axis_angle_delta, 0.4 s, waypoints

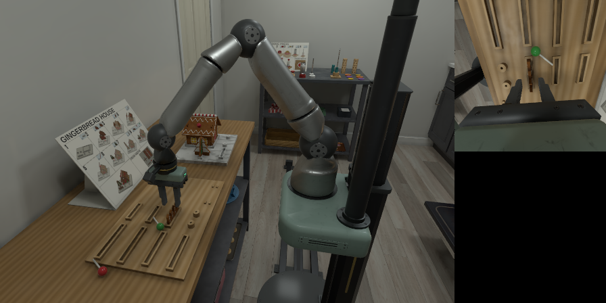R 477 185 77, 0 0 -100, 100 -1 0, 34. Base. Camera 141 827 620, 20 -86 -47, -98 -22 -2

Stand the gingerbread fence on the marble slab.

position: 0.0 0.1 -3.7; rotation: -0.28 -0.96 -0.04 0.7
base: 0.0 0.0 0.0
